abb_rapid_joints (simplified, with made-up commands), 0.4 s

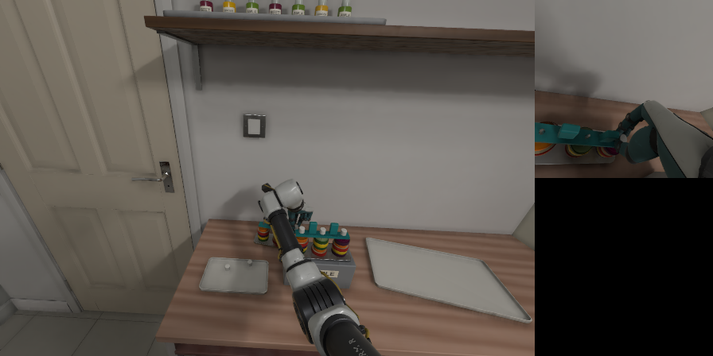R joints 51 20 63 -15 -89 52, 602 -496 102, 0 1 -100, 40 -92 -1, 7, tips 16 34 124, 23 53 125, 7 61 125, -10 43 56, -22 42 51. Torso joints 292. Base. Camera 112 -52 622, 76 -48 -45, -52 -86 4
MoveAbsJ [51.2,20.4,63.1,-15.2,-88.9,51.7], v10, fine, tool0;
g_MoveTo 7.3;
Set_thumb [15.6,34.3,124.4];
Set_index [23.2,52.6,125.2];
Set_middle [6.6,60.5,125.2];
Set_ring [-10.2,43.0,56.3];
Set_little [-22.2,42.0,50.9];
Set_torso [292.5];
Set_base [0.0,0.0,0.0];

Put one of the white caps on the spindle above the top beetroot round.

MoveAbsJ [50.7,20.4,62.8,-15.2,-88.2,52.0], v20, fine, tool0;
g_MoveTo 0.0;
Set_thumb [15.3,42.2,122.2];
Set_index [23.3,50.4,124.0];
Set_middle [6.0,54.8,123.2];
Set_ring [-10.7,42.3,56.8];
Set_little [-21.9,42.0,50.8];
